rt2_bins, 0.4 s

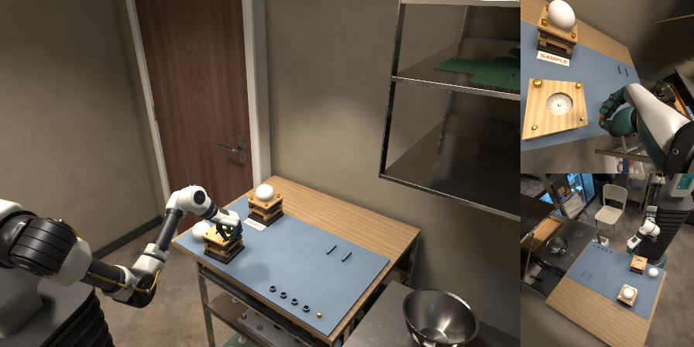R 536 -327 143, 1 0 -100, 64 -77 1, 6, tips 15 35 124, 24 56 126, 6 55 125, -10 43 56, -22 42 51. Base. Camera -408 -855 983, 81 34 -48, 37 -93 -5

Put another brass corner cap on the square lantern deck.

0 133 140 134 129 128 158 255 128 128 128 128 128 128 128 128 128 128 128 128 128 128 128 128 127 128
